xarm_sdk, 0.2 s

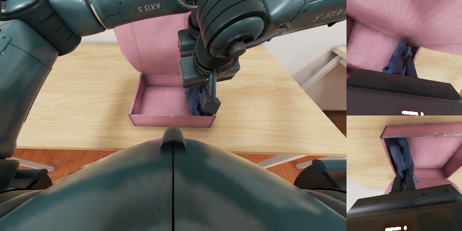R 367 -79 936, 47 -7 -88, -12 98 -14, 9. L 478 -77 939, 37 -6 -93, 15 -98 12, 8. Base. Head 0 55. Camera 101 0 1167, 57 0 -82, 0 -100 0
right.set_servo_cartesian([366.7, -78.7, 936.5, -170.7, 26.8, -168.5])
right.set_gripper_position(67)
left.set_servo_cartesian([477.8, -76.5, 938.9, 172.6, -20.9, 11.2])
left.set_gripper_position(60)
base.move(0.0, 0.0, 0.0)
head.move(0.0, 55.0)

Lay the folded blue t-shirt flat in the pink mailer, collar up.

right.set_servo_cartesian([367.2, -64.7, 925.5, -170.2, 26.7, -168.3])
right.set_gripper_position(2)
left.set_servo_cartesian([478.9, -62.4, 927.6, 172.1, -20.8, 11.4])
left.set_gripper_position(32)
base.move(0.0, -0.1, 0.0)
